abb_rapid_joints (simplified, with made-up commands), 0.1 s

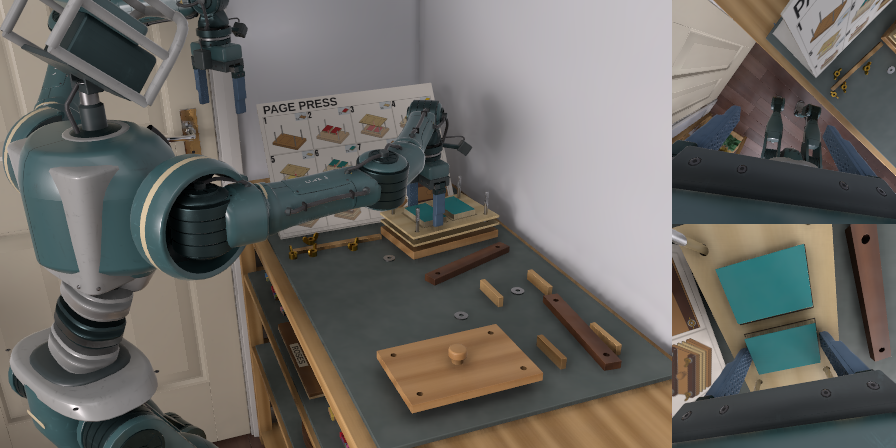R joints 87 19 -81 46 82 -94 48, 626 -195 76, 0 -1 -100, -37 -93 1, 90. L joints 138 37 -106 100 -51 98 -120, 389 150 310, 0 0 -100, 0 -100 0, 110. Torso joints 371. Base. Camera -485 -1026 708, 64 63 -43, 69 -72 -4
T_ROB_R: MoveAbsJ [87.2,18.9,-80.7,46.3,81.6,-94.4,48.4], v10, fine, tool0;
T_ROB_R: g_MoveTo 90.2;
T_ROB_L: MoveAbsJ [137.8,36.8,-106.0,99.8,-50.9,97.8,-119.7], v10, fine, tool0;
T_ROB_L: g_MoveTo 110.0;
Set_torso [370.9];
Set_base [0.0,0.0,0.0];

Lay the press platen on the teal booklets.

T_ROB_R: MoveAbsJ [87.9,18.9,-80.4,46.3,81.7,-95.2,48.5], v30, fine, tool0;
T_ROB_R: g_MoveTo 96.2;
Set_base [-0.1,0.1,0.0];
